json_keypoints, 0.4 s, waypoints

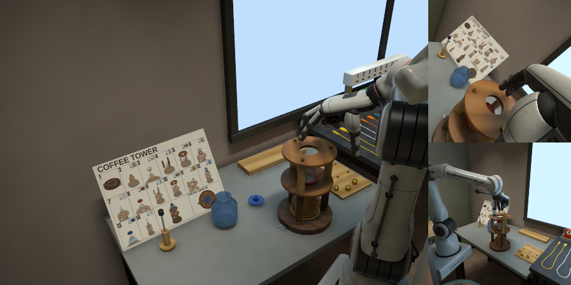R 324 -267 320, 16 3 -99, 97 17 16, 136, tips 21 -16 175, 33 149 177, 9 149 178, -14 57 94, -30 56 85. Base. Camera -84 663 935, 59 -62 -52, -75 -66 -7
{"arm": {"points": [305.3, -270.9, 438.7, 248.2, -280.5, 307.8, 400.1, -253.3, 332.8], "thumb": [21.0, -15.8, 175.1], "index": [33.2, 149.1, 176.7], "middle": [8.7, 149.1, 177.7], "ring": [-13.8, 57.1, 93.9], "little": [-30.0, 55.7, 84.7]}, "base": [0.0, 0.0, 0.000]}

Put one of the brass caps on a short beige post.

{"arm": {"points": [304.2, -327.3, 444.7, 258.7, -334.7, 316.5, 384.3, -312.2, 335.6], "thumb": [21.3, 4.1, 176.6], "index": [33.6, 130.2, 178.1], "middle": [8.7, 132.7, 177.7], "ring": [-13.8, 57.0, 93.6], "little": [-30.1, 55.8, 84.5]}}
